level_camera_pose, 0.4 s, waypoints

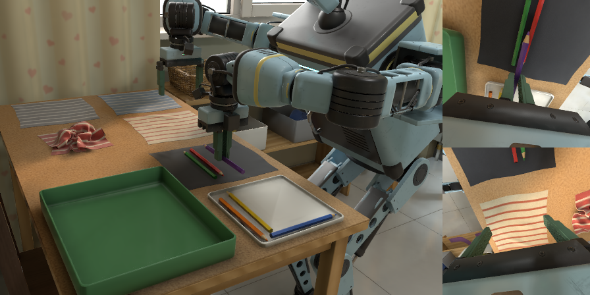R -102 362 1254, 0 100 -1, -85 -1 -53, 110. L 23 436 966, 1 100 0, 85 -1 53, 11. Base. Camera 506, 2 40 92, 100 -5 0
R474591563500600499415499447110 L506609491501600500585499553011 B500500500

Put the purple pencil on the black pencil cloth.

L498611504501600500585500552009
